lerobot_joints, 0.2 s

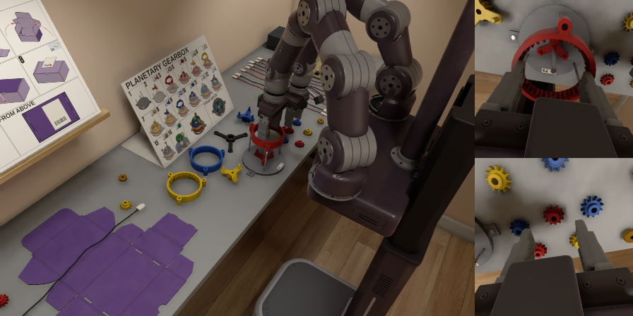R joints 5 30 31 113 0 7 -3, 356 -214 61, -1 0 -100, -3 -100 0, 56. L joints -36 24 26 104 0 26 37, 354 -20 132, 0 0 -100, 2 -100 0, 74. Torso joints 792. Base. Camera -90 928 948, 37 -64 -67, -83 -56 7
{"right_j1.pos": 4.8, "right_j2.pos": 29.7, "right_j3.pos": 31.1, "right_j4.pos": 113.0, "right_j5.pos": 0.1, "right_j6.pos": 6.7, "right_j7.pos": -3.0, "right_grip.pos": 60, "left_j1.pos": -35.6, "left_j2.pos": 24.4, "left_j3.pos": 25.8, "left_j4.pos": 104.0, "left_j5.pos": -0.3, "left_j6.pos": 25.8, "left_j7.pos": 37.0, "left_grip.pos": 78, "t1.pos": 791.7, "forward.pos": 0.0, "left.pos": 0.0, "turn_left.pos": 0.0}

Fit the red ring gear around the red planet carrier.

{"right_j1.pos": 4.8, "right_j2.pos": 29.7, "right_j3.pos": 31.1, "right_j4.pos": 113.0, "right_j5.pos": 0.1, "right_j6.pos": 6.7, "right_j7.pos": -3.0, "right_grip.pos": 60, "left_j1.pos": -35.6, "left_j2.pos": 24.6, "left_j3.pos": 26.0, "left_j4.pos": 103.9, "left_j5.pos": -0.4, "left_j6.pos": 25.3, "left_j7.pos": 37.1, "left_grip.pos": 82, "t1.pos": 791.7, "forward.pos": 0.0, "left.pos": -0.1, "turn_left.pos": 0.0}
